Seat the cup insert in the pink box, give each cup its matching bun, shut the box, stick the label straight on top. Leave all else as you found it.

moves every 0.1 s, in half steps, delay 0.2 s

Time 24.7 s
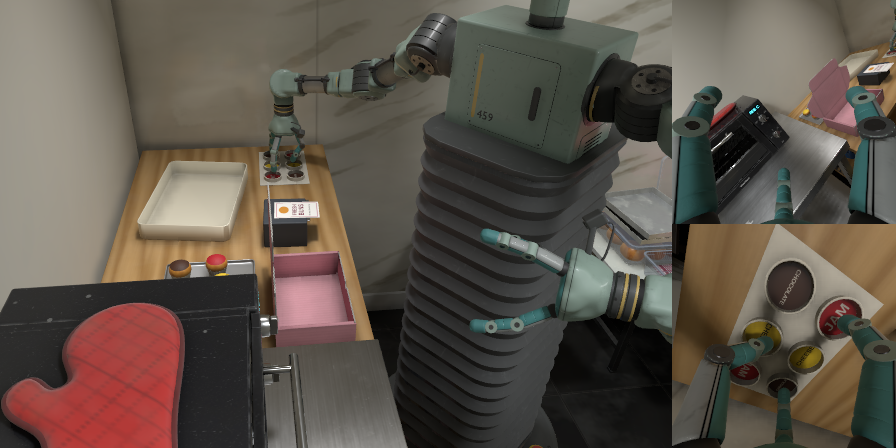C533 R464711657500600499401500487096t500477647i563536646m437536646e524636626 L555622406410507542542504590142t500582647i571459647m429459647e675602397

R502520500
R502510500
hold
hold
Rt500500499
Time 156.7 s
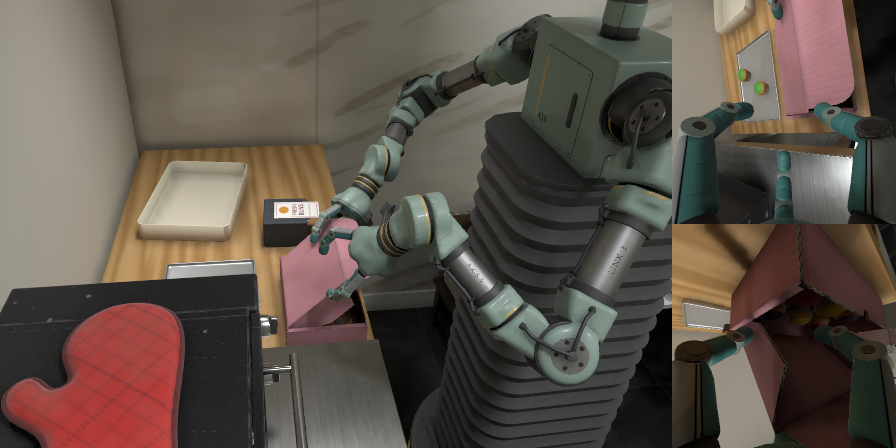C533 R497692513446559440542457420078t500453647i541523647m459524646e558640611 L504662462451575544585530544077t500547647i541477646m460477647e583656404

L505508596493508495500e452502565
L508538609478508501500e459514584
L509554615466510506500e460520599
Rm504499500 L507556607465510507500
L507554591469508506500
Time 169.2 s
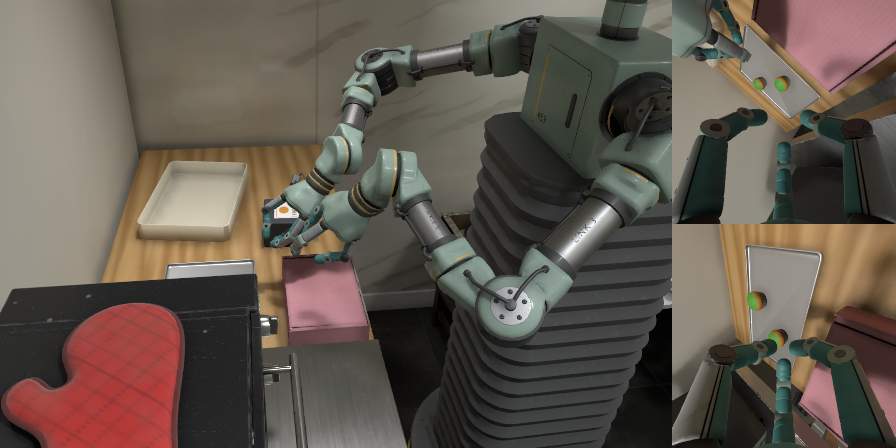C533 R471683513435574481576560474024t500479646i517510645m483510645e529615587 L487657466438576520573565479043t500529646i526485647m474485646e565639405

R558490612524496542500 L490478487499498503500
R559500618521496541500e560526588
R560510620519496540500
R564522618516496539500
R567530616516494539500
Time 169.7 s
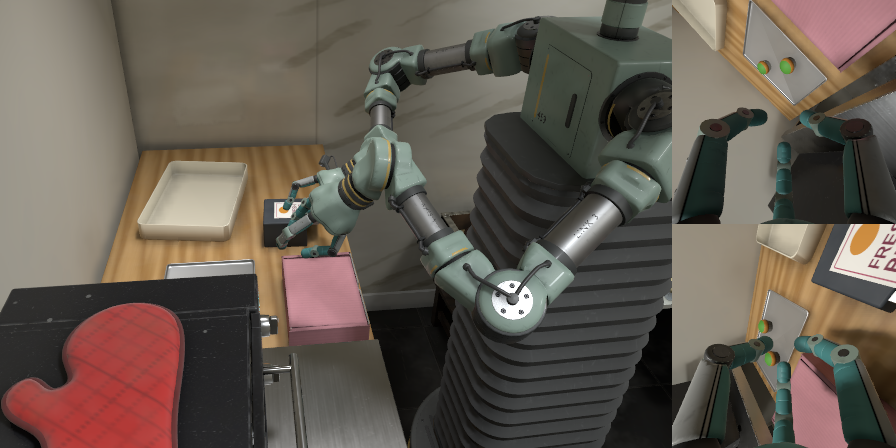C533 R482682536417554489555583488030t500477647i519511647m480511647e540621606 L484652463436575518572566480044t500529646i526485647m474485646e564637403

R569532610516494539500
R569532603515494538500e571526554
R559524586514494531500
R547516565511496523500
R529508539506498515500
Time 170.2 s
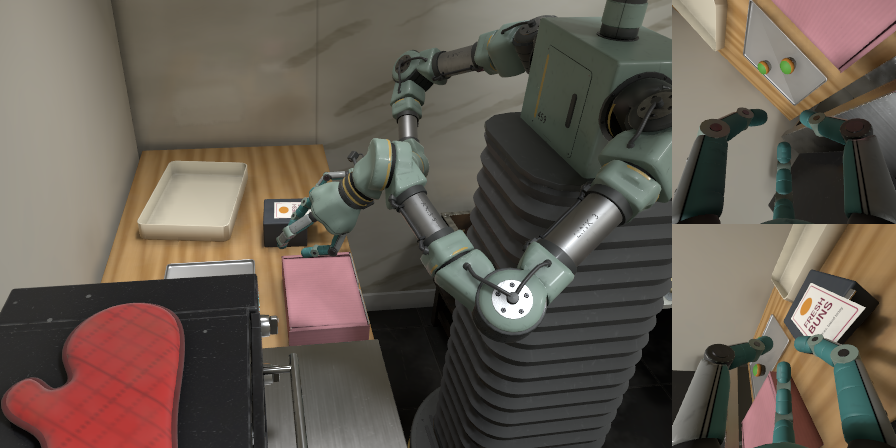C533 R495688559406532491532595499030t500477647i520511647m480511647e556626620 L484652463436575518572566480044t500529646i526485647m474485646e564637403

hold
hold
hold
hold
hold
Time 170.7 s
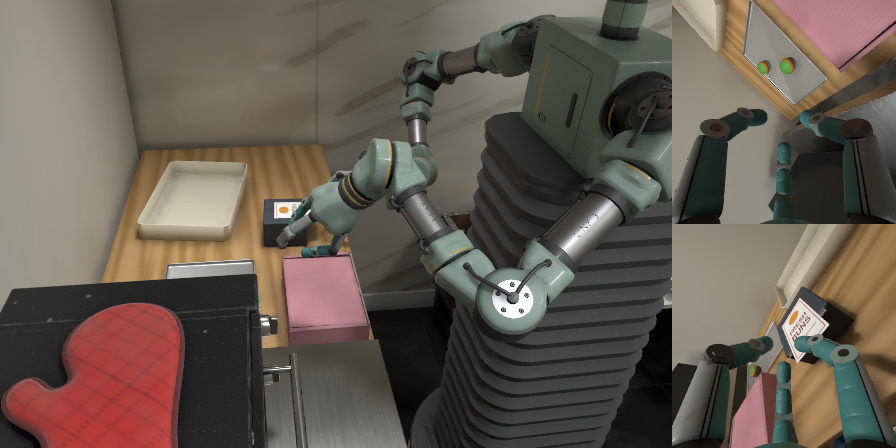C533 R498689564404526491526597502030t500477647i520511647m480511647e560628622 L484652463436575518572566480044t500529646i526485647m474485646e564637403

hold
B492499499
B479498496
B469498494
B471498494
B483499497
R496500498
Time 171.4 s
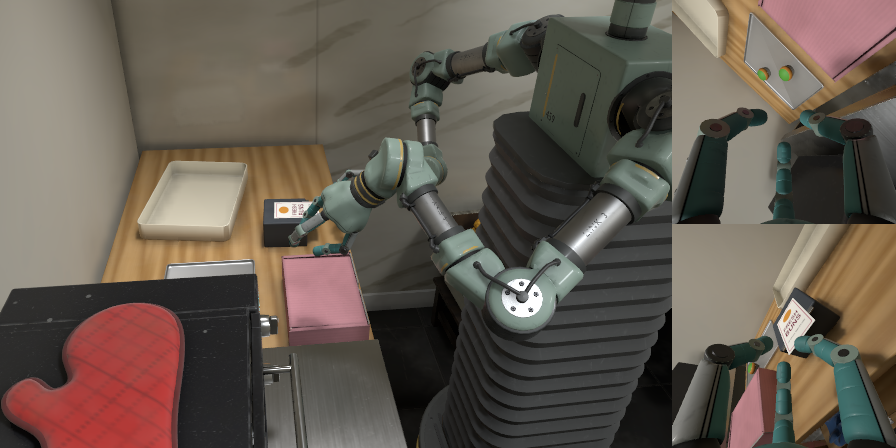C533 R510689568404526492525597502030t500477647i520511647m480511647e572628626 L494652467436575519572566479044t500529646i526485647m474485646e572637406

hold
hold
hold
L513492502
hold
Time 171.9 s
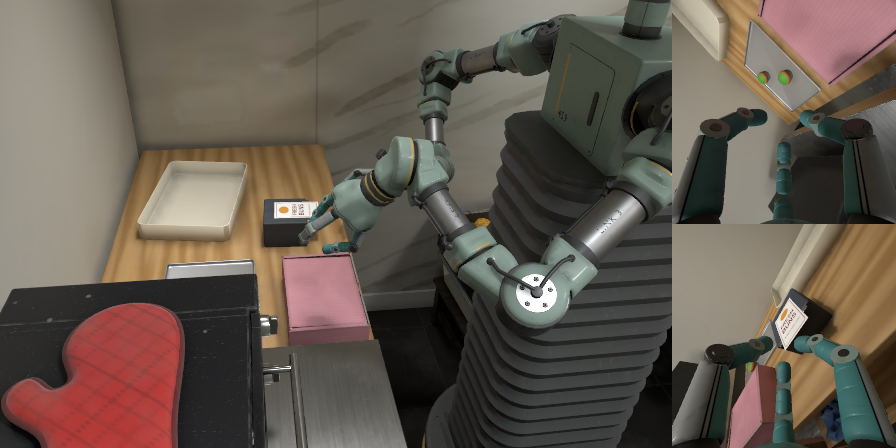C533 R508690568404526492526596502030t500477647i520511647m480511647e572628625 L492654467437575519573566479044t500529646i526485647m474485646e573637407

hold
hold
hold
hold
hold
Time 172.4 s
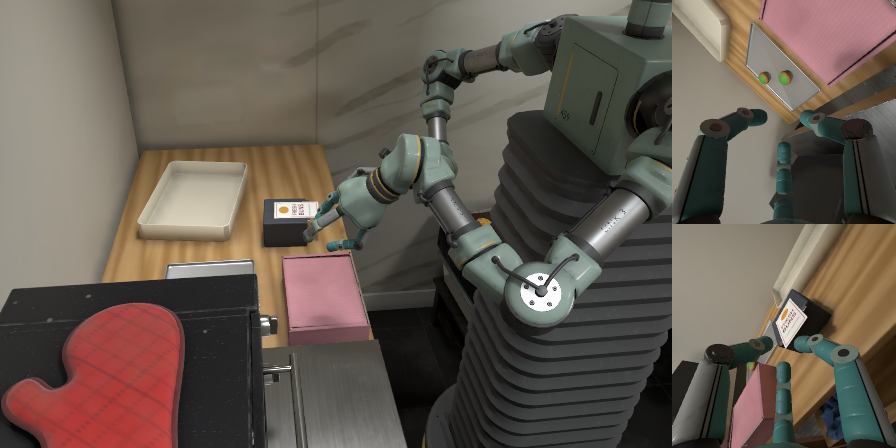C533 R511689569404526492526597502030t500477647i520511647m480511647e573628626 L495652468437575519572566479044t500529646i526485647m474485646e573637407

hold
R489512497
R474528495
R461540493
R464538494
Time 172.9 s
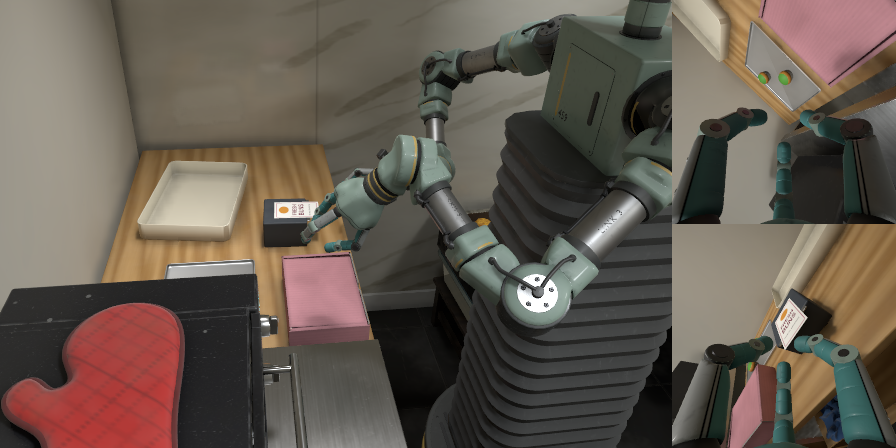C533 R508691568404526492526597502030t500477647i520511647m480511647e572629624 L495652468437575519572566479044t500529646i526485647m474485646e573637407

R476526496
L502498499
R499500498
hold
hold
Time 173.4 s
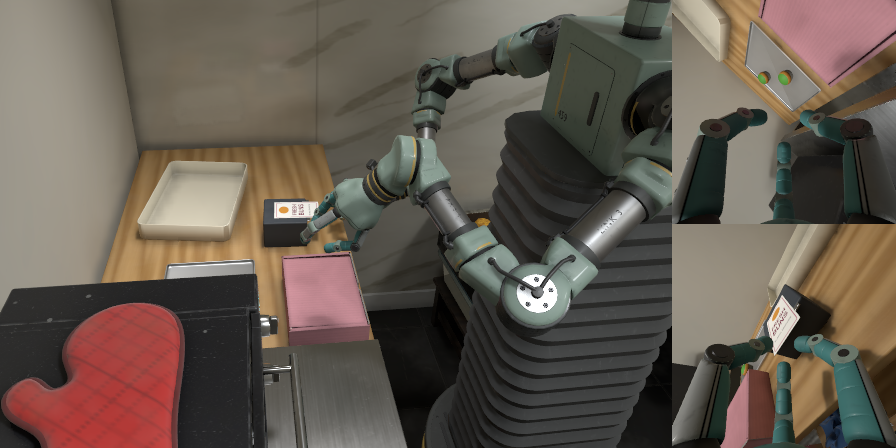C533 R503697568404526492526597502030t500477647i520511647m480511647e569631621 L494653467437575519572566479044t500529646i526485647m474485646e573637407

hold
R485508498
R468518498
R457520495
R456512496
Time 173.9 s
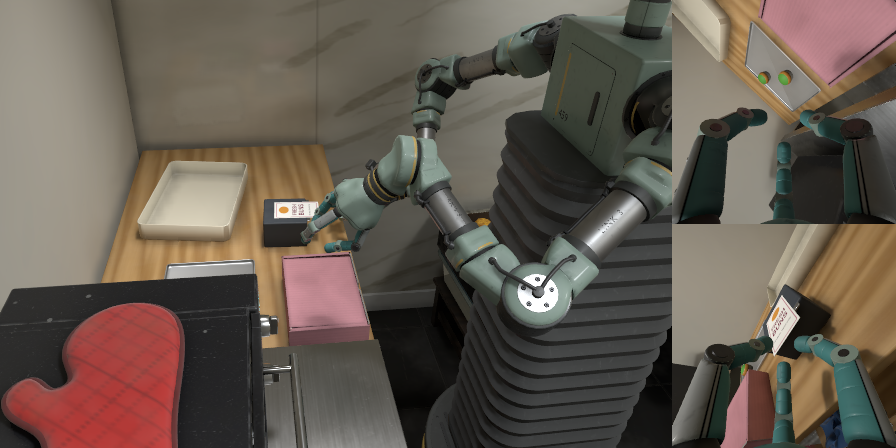C533 R501698567404526492526597502030t500477647i520511647m480511647e568632619 L495653468437575519572566479044t500529646i526485647m474485646e573637407

R459504494
R465500496e476494479
R477498497
hold
hold
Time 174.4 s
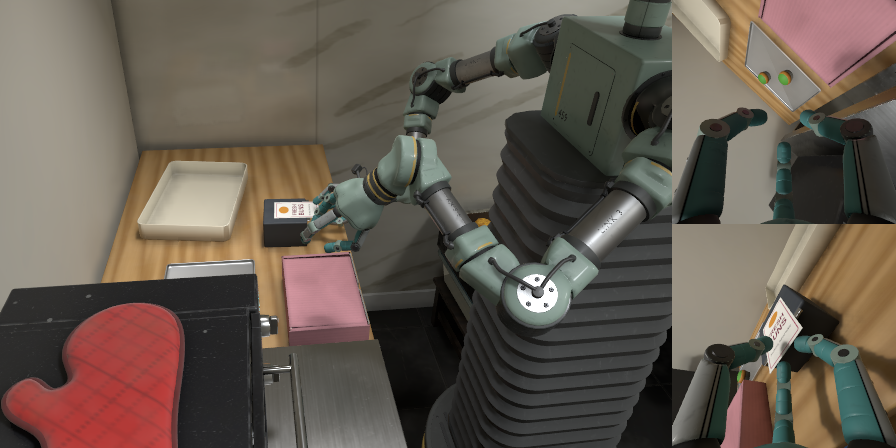C533 R492700567404526492526597502030t500477647i520511647m480511647e564632615 L494652468437575519572566479044t500529646i526485647m474485646e573637407

hold
Rt500504500i496498500m504498500
Rt500505500
Rt500505500i496498500m504498500
Rt500505500i496497500m505498500
Rt500505500i496498500m504498500
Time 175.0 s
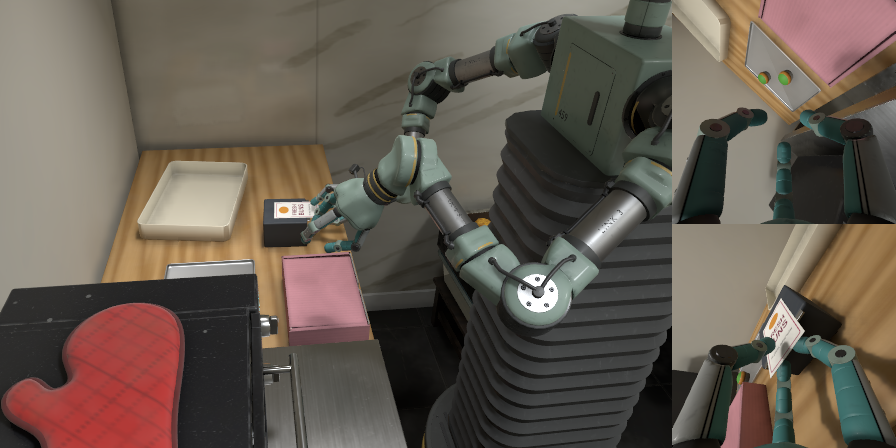C533 R492700567404526492526597502022t500481647i516509647m483510647e564632615 L495653468437575519572566479044t500529646i526485647m474485646e573637407

Rt500505500i496497500m504497500
Rt500505500i495498500m505497500
Rt500505500i495497500
Rt500505500i495497500m505497500
Rt500505500i495497500m505497500
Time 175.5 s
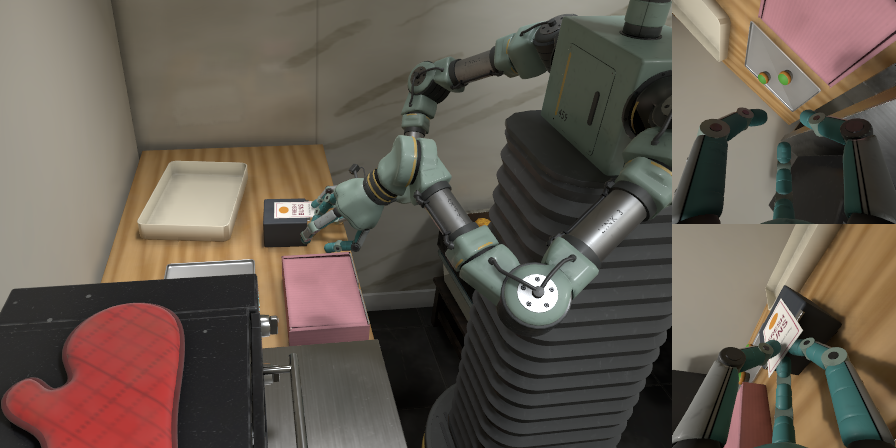C533 R492700567404526492526597502008t500489647i511506647m489506647e564632615 L494653468437575519572566479044t500529646i526485647m474485646e573637407

Rt500501500i495497500m505497500
Rt500502499i496498499m504498499
Rt500508496i491495494m508495494
Rt500514492i484491488m515491488
Rt500518489i480488484m520488484
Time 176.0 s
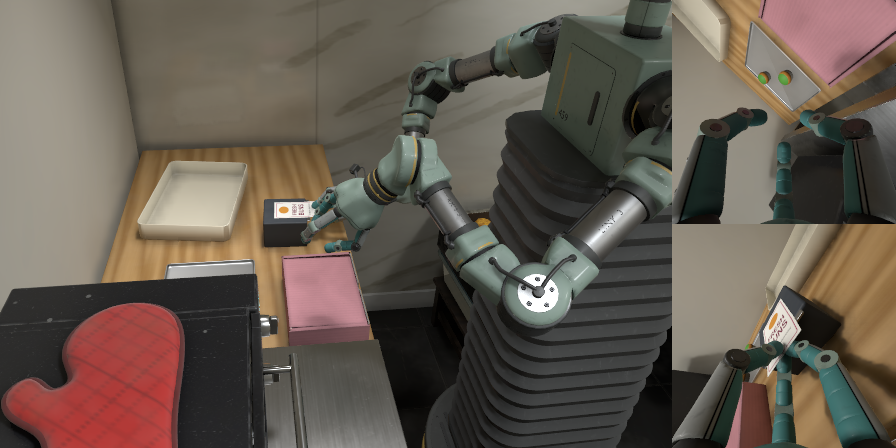C533 R492700567404526492526597502001t500491647i507504647m493504647e564632615 L495653468437575519572566479044t500529646i526485647m474485646e573637407

Rt500517490m519489486
hold
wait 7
R504494500
R504484500
R506468499
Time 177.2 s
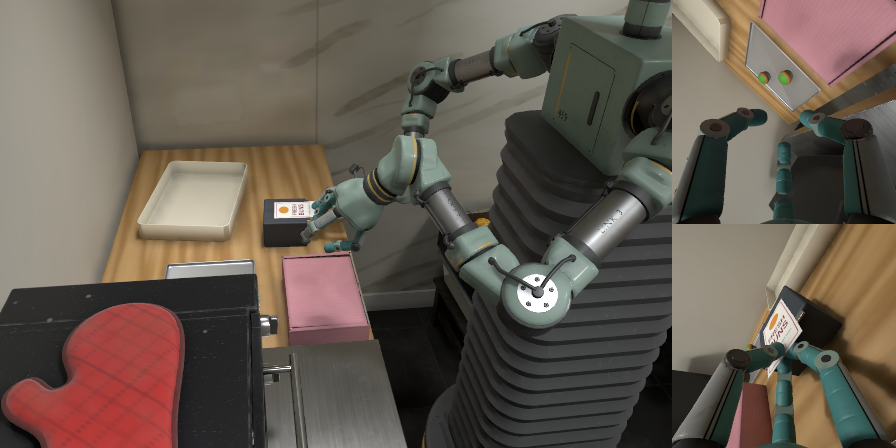C533 R492700567404526492526597502000t500493646i505504646m494504646e564632615 L494653468437575519572566479044t500529646i526485647m474485646e573637407

R513448499
R523434500
R529424501
R528424497
R524440478501500502500e498478513
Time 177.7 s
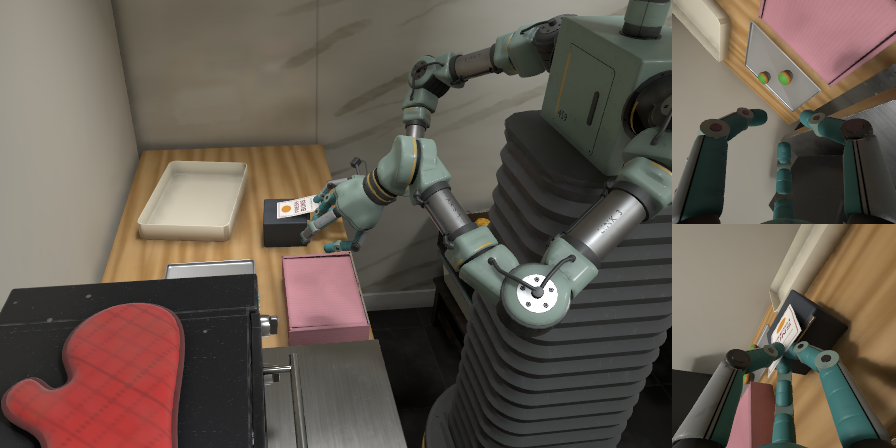C533 R494692567404526492526597502000t500493646i505504646m494504646e566627620 L495652468437575519572566479044t500529646i526485647m474485646e573637407

R518458452502498503500e486498488
R516474418500498504500e471524459
R514478391499498505500e466542439
R516480376499498505500e462550425
R517478369 L502500499
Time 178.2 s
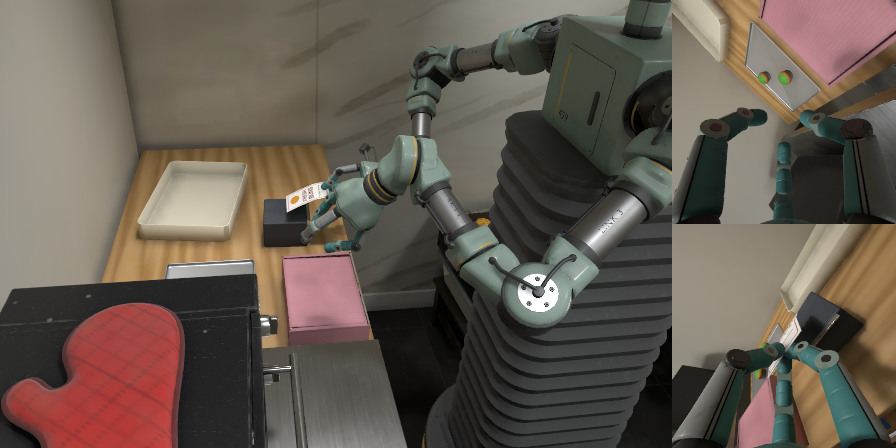C533 R498682559403525491525597502000t500493646i505504646m494504646e563627618 L494652468437575519572566479044t500529646i526485647m474485646e573637407

R520478367499498503500 L492516510501498497500
R522482366499496503500 L481540523503494493500
R524494369500496500500e473554397 L466564537509488488500
R525506371501496497500e477552392 L455582546512480481500
R525518371500496496500e483550386 L451588550516474476500
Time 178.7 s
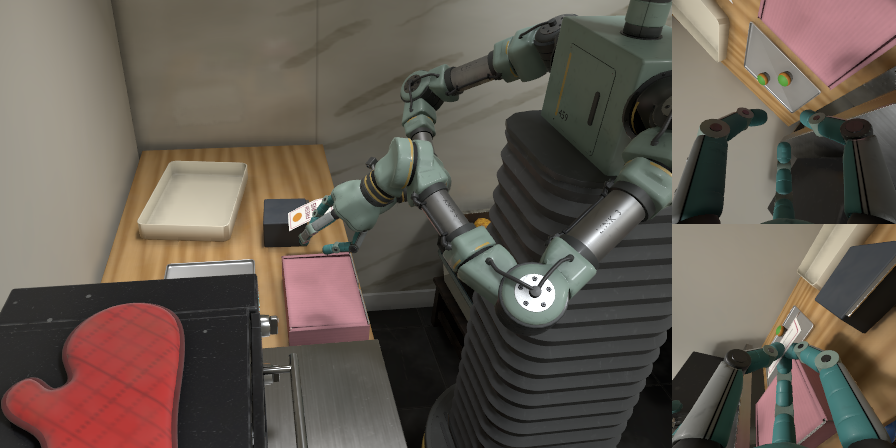C533 R501679531403522489522597502000t500493646i505504646m494504646e557639600 L492657470438576519574565481044t500529646i526485647m474485646e572639411

R528526371501496495500e491550384 L451590550519472473500
R527528374e498546384 L451590550517474474500
R527526381501498497500e500540388 L453588549514478477500
R522518401 L460574543511484484500
R516512425 L471558534508488490500
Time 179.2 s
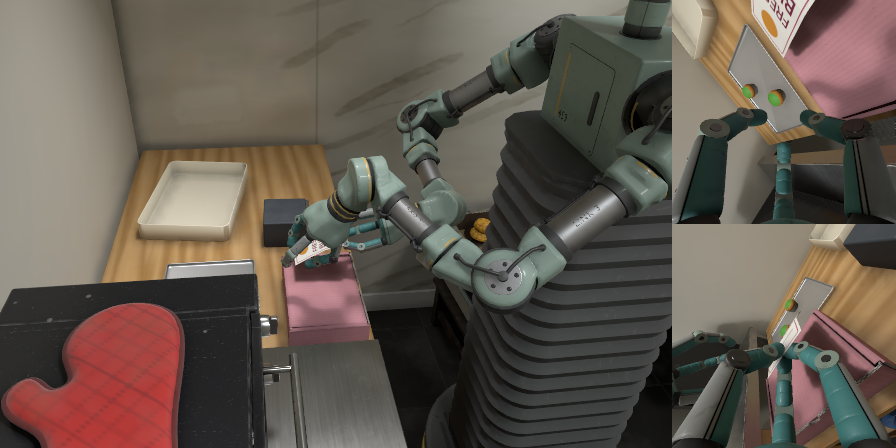C533 R506683505404525488525597503000t500493646i505504646m494504646e556649576 L482676480449584518586551502044t500529646i526485647m474485646e566642429

R511506456 L484532519
R507502480
hold
R502496499500498500500
L503498501
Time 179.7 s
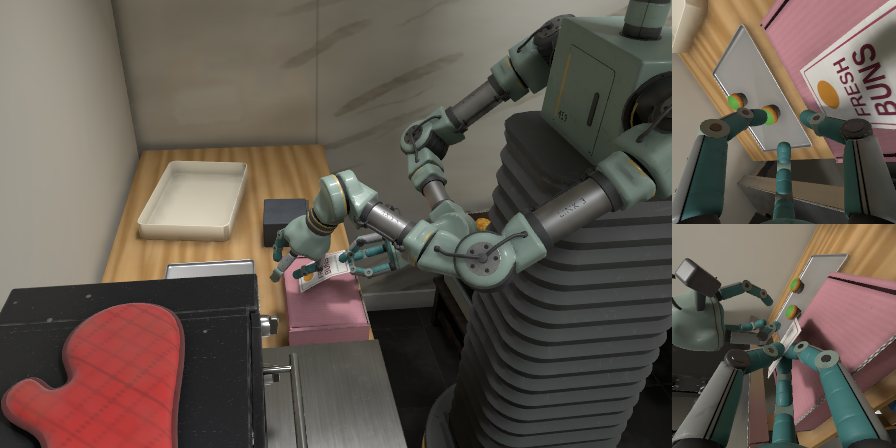C533 R509686492404526487525597503000t500493646i505504646m494504646e557652567 L477686485453586519588546510044t500529646i526485647m474485646e564642437

hold
hold
R503498501
hold
R503500501 L504494502
hold
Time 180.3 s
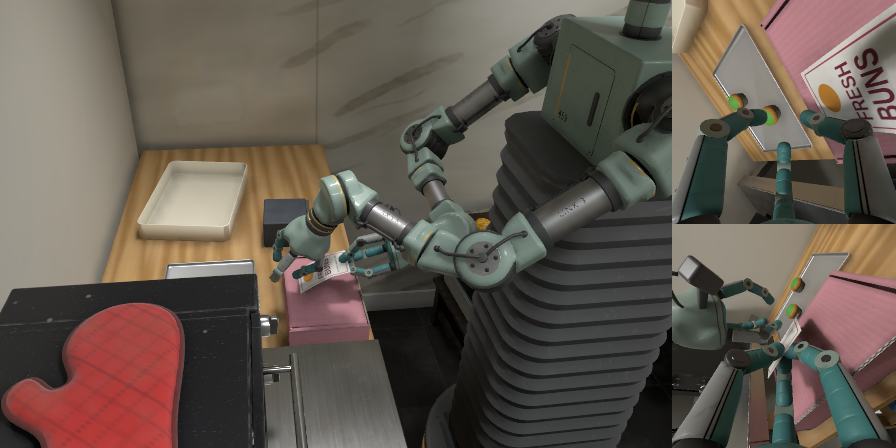C533 R509686492404526487525597503000t500493646i505504646m494504646e556652567 L477686485453586519588546510044t500529646i526485647m474485646e564642437

hold
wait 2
R497514502500502500500 L506502506
R495532503 L509508511
R498542504 L514516515
R505540501 L513518513
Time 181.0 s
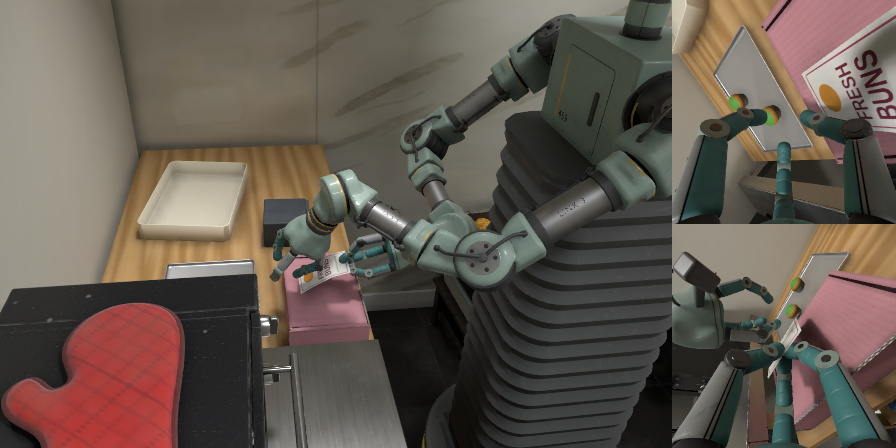C533 R508687493404526487526597503000t500493646i505504646m494504646e557653567 L477686486453586519588546510044t500529646i526485647m474485646e564643437

R510536501 L511520510
R512532500 L509520507
R510522501 L507522503
L504520502
hold
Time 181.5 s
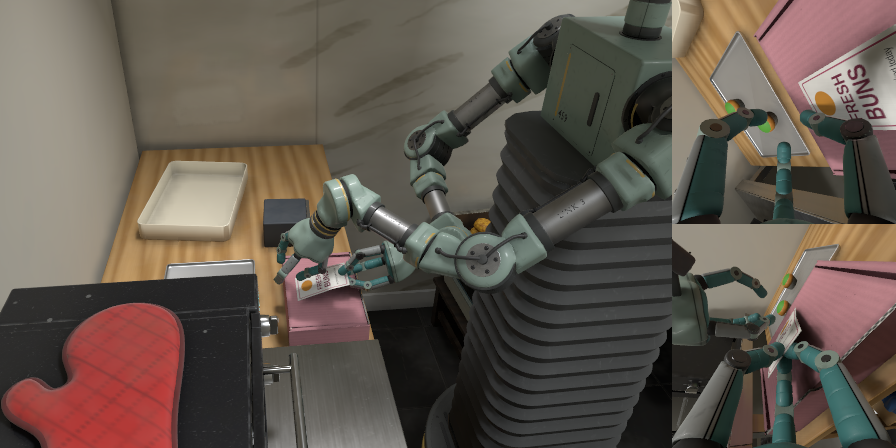C533 R509696493404526487525597503000t500493646i505504646m494504646e559655565 L479690488453586519588546510044t500529646i526485647m474485646e565645439

L503504501
hold
hold
hold
hold
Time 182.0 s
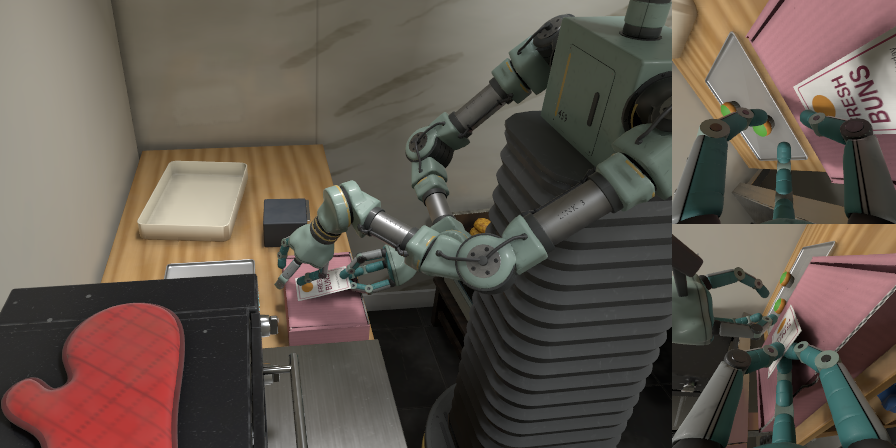C533 R509697493404526487526597503000t500493646i505504646m494504646e560656565 L479693488453586519588546510044t500529646i526485647m474485646e566645439

hold
hold
R500496500
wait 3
L503498501
L503502501
L503506501
L503510501
L503512501
L503512501
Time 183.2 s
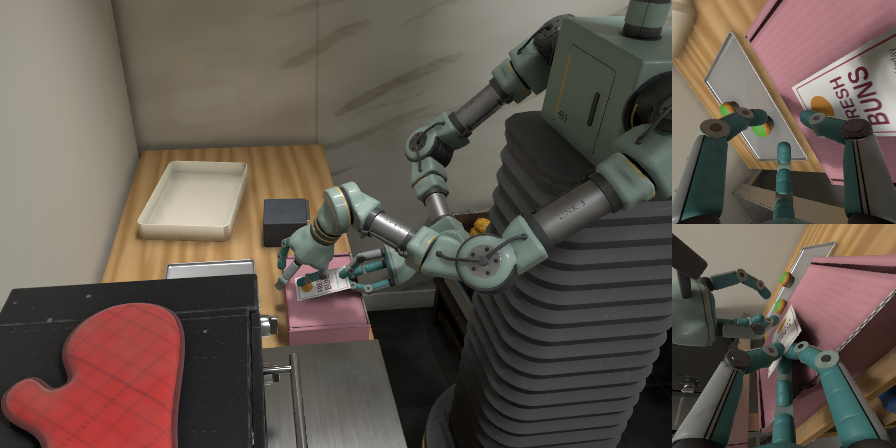C533 R509697493404526487526597503000t500493646i505504646m494504646e560655565 L479694488453586519588546510044t500529646i526485647m474485646e566646440

L503510501
L503510501t500501500
L503512498
L503496501t500503501
L503494498
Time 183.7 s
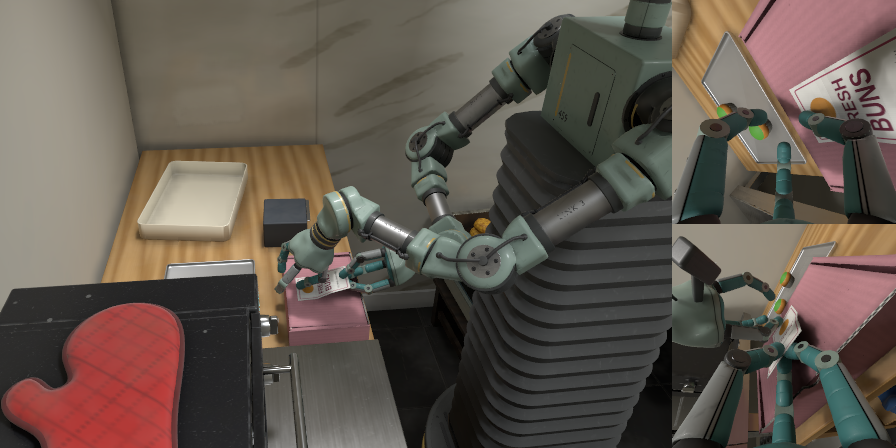C533 R509697493404526487526597503000t500493646i505504646m494504646e560655565 L478696489453586519588546510042t500527645i526485647m474485646e566646440

Lt500506502
Lt500505502
hold
Lt500504502
Rt500515491i483489487m518489487
Rt500507497i491495495m509495495 Lt500505501
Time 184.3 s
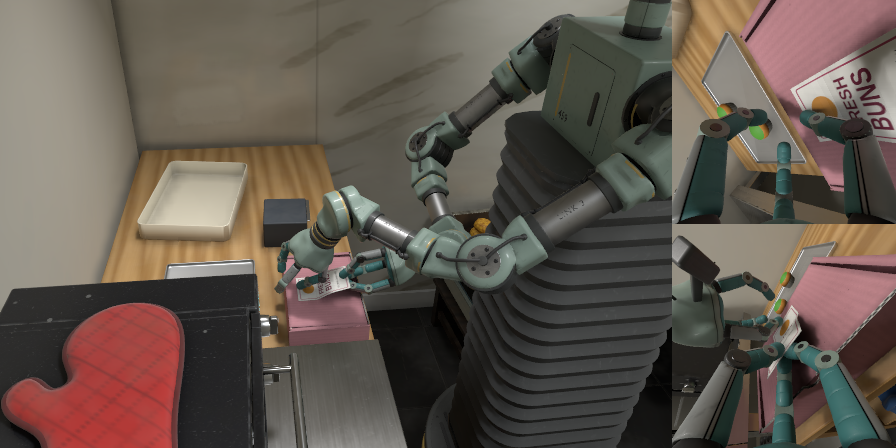C533 R509697493404526487526597503000t500493646i505504646m494504646e560655565 L478696489453586519588546510043t500529647i526485647m474485646e566646440

Rt500499500i500500501m500500501
Rt500498500i501501500m499501500
Rt500497499i502501499m498501499
Rt500497499i503502499m497502499
Rt500494500i507504500m495503500
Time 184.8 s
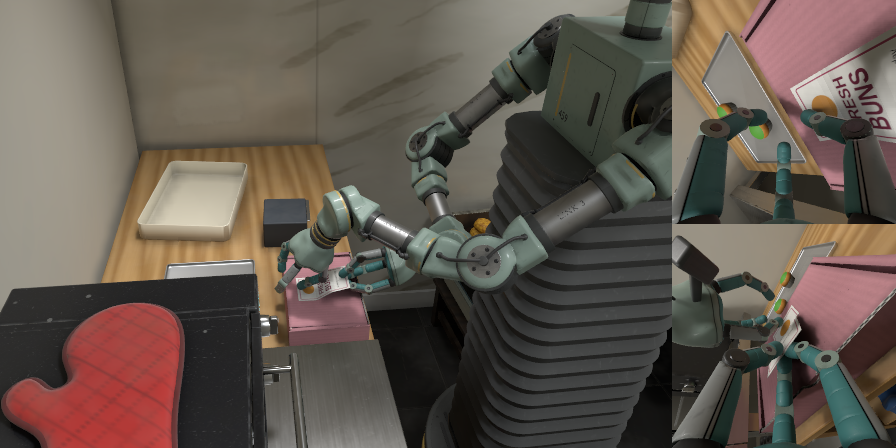C533 R509697493404526487526597503002t500490646i507504646m493505646e560655565 L479696488453586519588546510044t500530647i526485647m474485646e566646440

Ri508504501m494503501
Ri508504501
Ri508503501
Ri508502502m499500500
Ri508502502 Lt500503501
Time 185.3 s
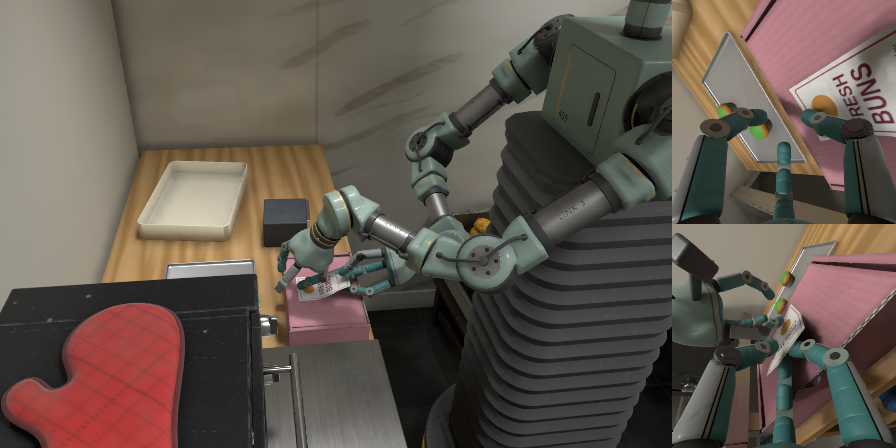C533 R509697493404526487526597503015t500484646i511508645m487509647e560655565 L479696489453586519588546510044t500531647i526485647m474485646e566646440

Ri507501503
R512498504i507501503
R527496507
R533494513500502500500i500499500
R529490522501504497500i496499499 Lt500502501
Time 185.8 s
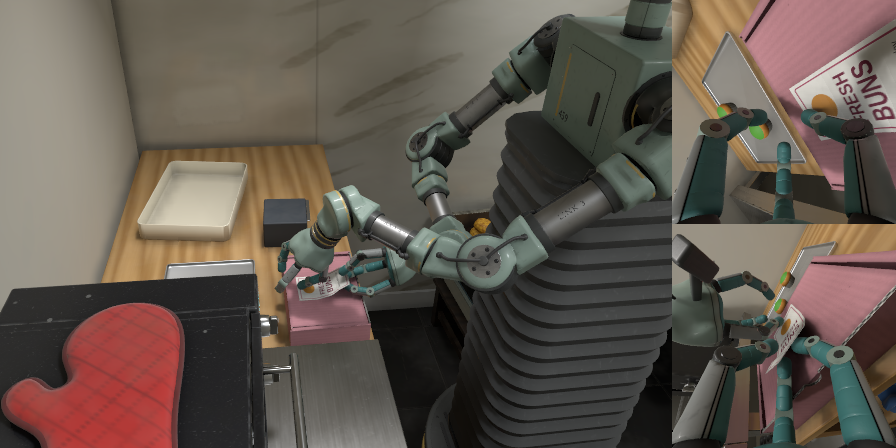C533 R511697493404526487525597503019t500484647i519510648m486508647e560656566 L479696489453586519588546510044t500531647i526485647m474485646e566646440

R511484542500510493500
R492478565501516490500i497499499
R476472589502522485500
R469468605503526482500e495478569
R465462612502526480500
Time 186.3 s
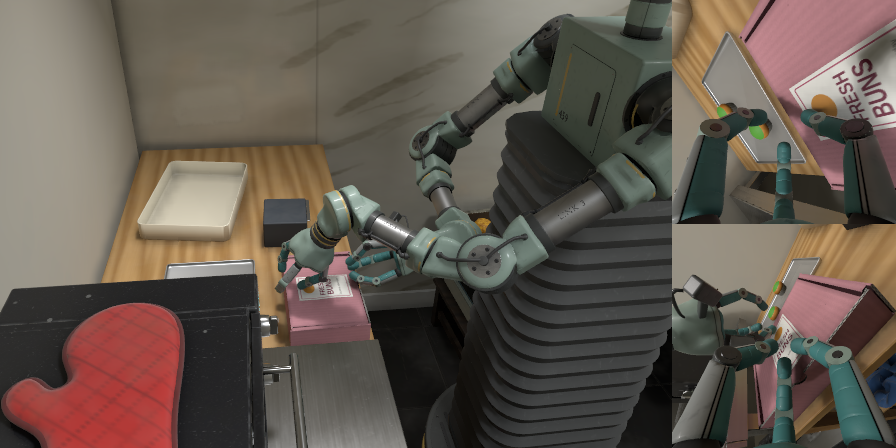C533 R512694503405531495531595502017t500484647i515508647m486508647e563657573 L479696489453586519588546510044t500530647i526485647m474485646e566646440

R461458614499524479500i499500500
R458456614497522476500
R456454613496520474500
R456454610495518475500e484440582
R459454606497516479500e485436576
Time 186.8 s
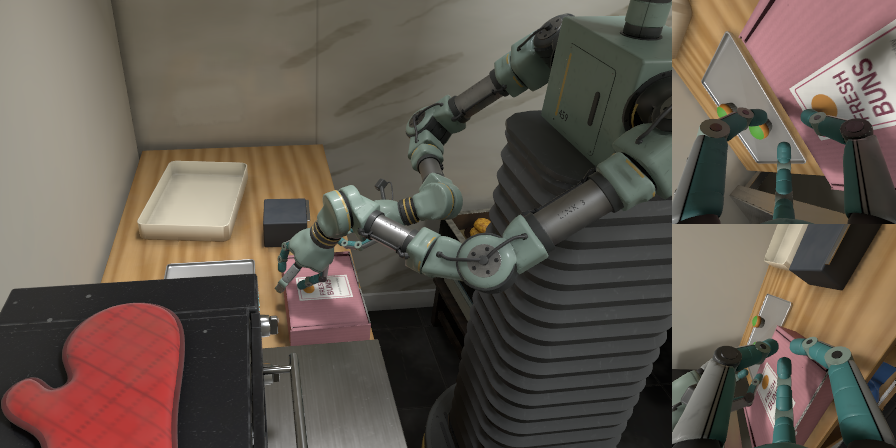C533 R504687527412546510546589495016t500484647i514508646m486508647e561650590 L479696489453586519588545510044t500530647i526485647m474485646e566646440

R467460592497514483500e490442564 Lt500502500
R474468574497512488500
R484478547
R493488523500504496500 Lt500501501
hold
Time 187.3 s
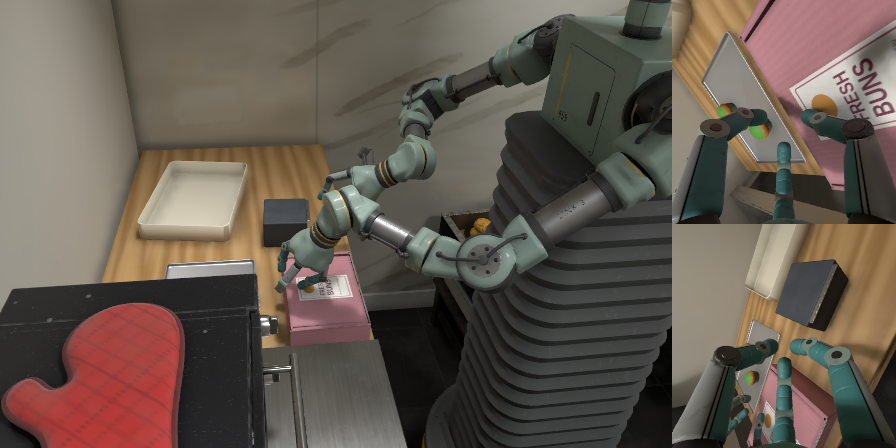C533 R497680546419557517555582488016t500484647i514508646m486508647e560639604 L479696489453586519589545510044t500531646i526485647m474485646e566646440

hold
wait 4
R502498496
hold
hold
hold
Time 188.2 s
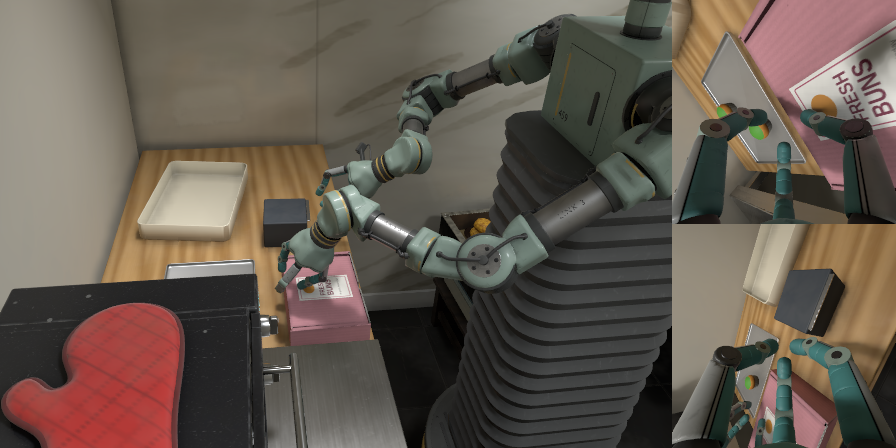C533 R497680547420557518556582487016t500484647i514508646m486508647e560638604 L479696489454586519589545510044t500530647i526485647m474485646e566646440

L504500500
L514500501
L527502502t500502500
L537502503
L542500503
L542500503
L542500503t500504501
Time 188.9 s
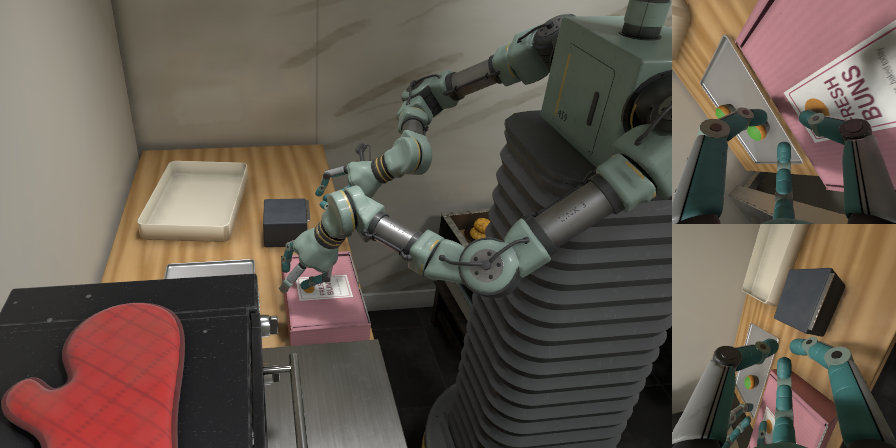C533 R496680547420557518556582487016t500484647i514508646m486508647e560638604 L482696489453586519588546510043t500529646i526485647m474485646e569649438

L542502503
L542502503
L542502503
L542502503
L542502503t500505502
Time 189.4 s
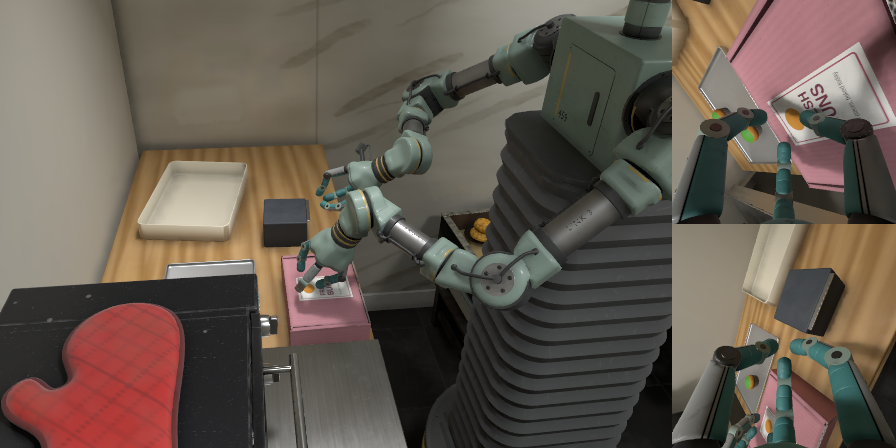C533 R497680547420557518556582487016t500484647i514508646m486508647e560638604 L490696490453586519588546510043t500529646i526485647m474485646e574653435

L542502503
L542502503
L542502503t500506502
L540504504
L537502503t500507502
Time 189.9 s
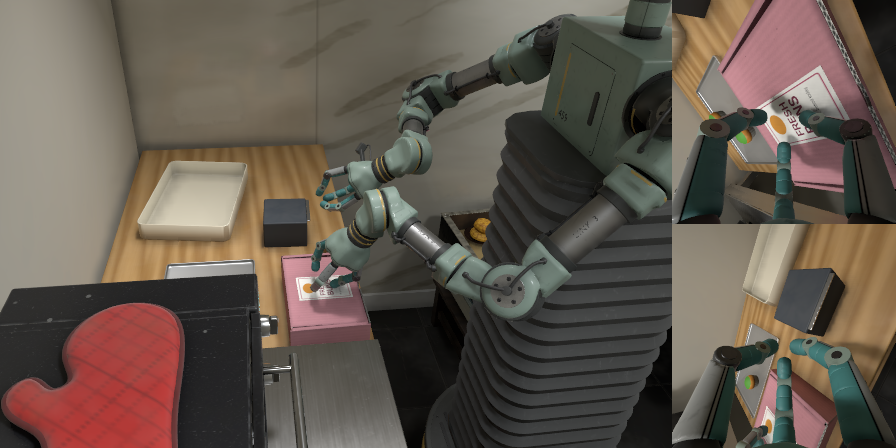C533 R497680547420557518556582488016t500484647i514508646m486508647e560638604 L498697491453586519588546510043t500528646i526485647m474485646e578657433

L527502502
L517502501t500508502
hold
hold
Rt500499500i501500500m499500500 L504498500t500509502
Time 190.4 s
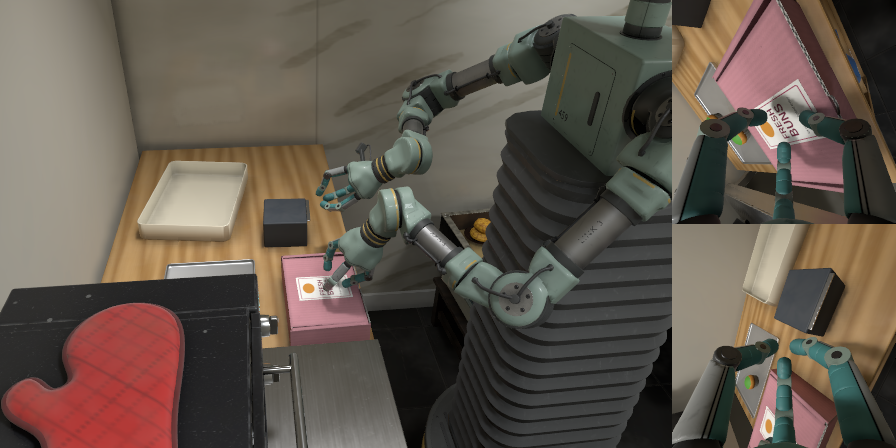C533 R497680547420557518556582488016t500484647i514508646m486508647e560638604 L503697492453586519588546510043t500528646i526485647m474485646e581659432

Rt500491500i508504500m491504500 L504474500t500519501i508496500m492495500
Rt500482500i515509500m484509500 L503448498t500530499i515492500m485491500
Rt500476500i522512500m478512500 L503420489500502500500t500538497i520488500m479488500
Rt500474500i524514500m476514500 L505408474t500516498m484491500
Rm483510500 L510418447499504498500t500501500
L515432421t500491502
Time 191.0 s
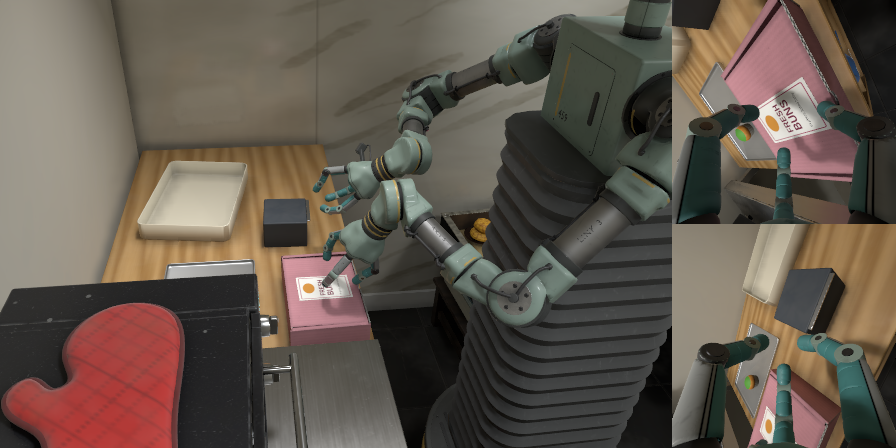C533 R496680547420557518556582487054t500464647i530517647m470517647e560638604 L504689491453586519588546510089t500562646i541476647m459476647e578656431

L519440400500500500500t500493501
L520438393i501500500
L517442408
L513452432500498500500
L508468463
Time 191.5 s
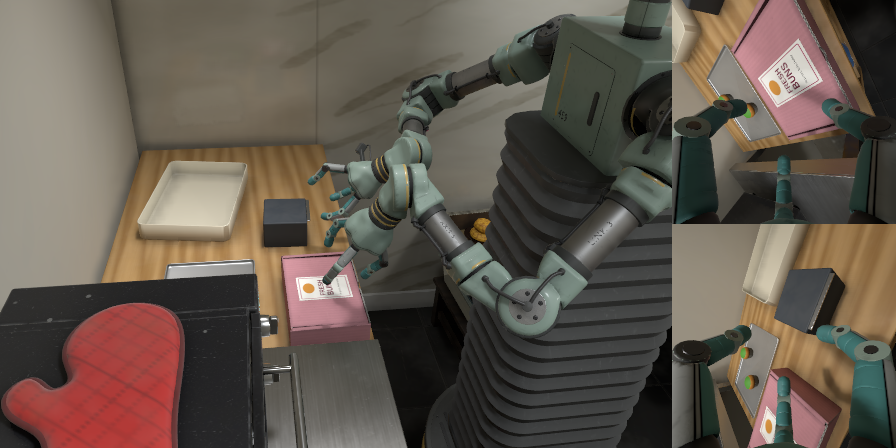C533 R496680547420557518556582488083t500450647i543525646m457525647e560638604 L506675474453586519589546509093t500555647i547473647m453473647e580650415

L503482482
hold
hold
hold
hold
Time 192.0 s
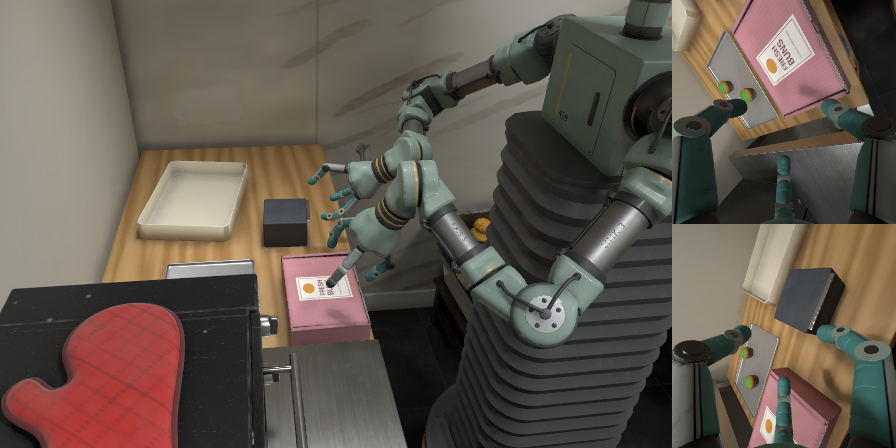C533 R496680547420557518556582488084t500450647i543525646m457525647e560638604 L507670467453586519589546510093t500555646i547473647m453473647e580648411

hold
hold
hold
hold
hold
